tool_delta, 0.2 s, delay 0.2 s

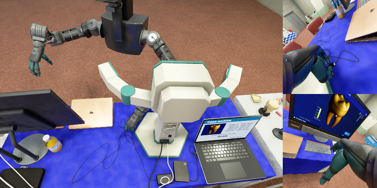R -596 649 737, 0 100 0, -33 0 -94, 96, tips 15 -12 123, 21 106 124, 4 106 125, -13 107 122. L -41 905 468, -1 100 0, 64 0 76, 2, tips 18 -33 106, 18 -57 109, 6 -44 68, -10 -41 60. Base. Camera 1624, 2 77 64, 100 -3 0

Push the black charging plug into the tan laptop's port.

R500500500 L531491499500500467498t500495497i501507496m500500496r500499496
